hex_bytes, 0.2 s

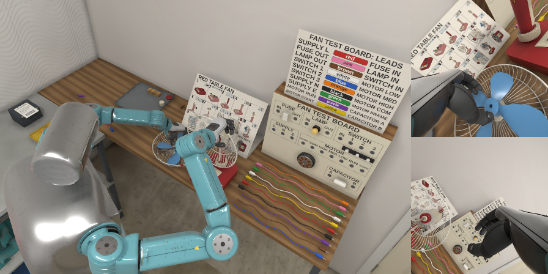R 87 811 800, 43 85 30, 38 -47 79, 34, tips 15 23 125, 21 71 125, 4 71 126. L -106 1205 1160, 0 100 0, -76 0 -65, 56, tips 15 -11 125, 21 -82 126, 4 -83 125. Base. Camera 1281, 2 71 70, 100 -2 0

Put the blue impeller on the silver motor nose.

800800800800800800A548008008008008008008008008007F180094E800800800693800800800800800800800800800800800800
